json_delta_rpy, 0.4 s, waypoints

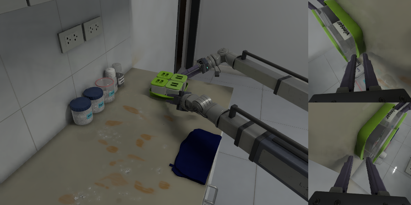R 925 146 40, 10 91 -41, -34 42 84, 32. L 759 313 40, 91 13 -41, -42 33 -84, 16. Camera -50 722 639, 76 -31 -57, -38 -93 1

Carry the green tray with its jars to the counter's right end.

{"right": {"position": {"x": 0.7, "y": -73.4, "z": 23.7}, "rotation": {"roll": 6.7, "pitch": 5.3, "yaw": 0.4}, "grip": 1.00}, "left": {"position": {"x": -69.6, "y": 5.1, "z": 24.5}, "rotation": {"roll": -5.3, "pitch": -6.8, "yaw": 0.2}, "grip": 0.83}}
